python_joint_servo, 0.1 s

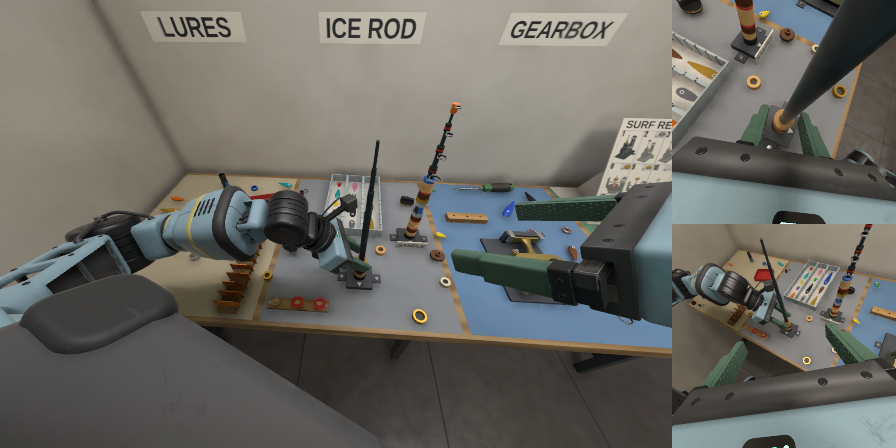R joints 119 47 -60 135 85 -67 33, 413 -51 332, 38 68 -63, 87 -49 0, 110. L joints 80 50 -60 125 57 -59 14, 496 115 86, 41 -54 -73, -80 -60 -1, 42. Torso joints 362. Base. Head 26 46. Camera 202 35 504, 63 30 -72, 44 -90 0
right.servo_j([2.082, 0.813, -1.039, 2.365, 1.481, -1.167, 0.571])
right.gripper.move(0.110)
left.servo_j([1.388, 0.878, -1.047, 2.175, 1.001, -1.037, 0.242])
left.gripper.move(0.042)
torso.move(0.362)
base.move(0.000, 0.000, 0.000)
head.move(0.452, 0.800)

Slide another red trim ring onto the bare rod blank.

right.servo_j([2.082, 0.812, -1.040, 2.365, 1.481, -1.167, 0.572])
left.servo_j([1.384, 0.892, -1.043, 2.187, 1.005, -1.035, 0.242])
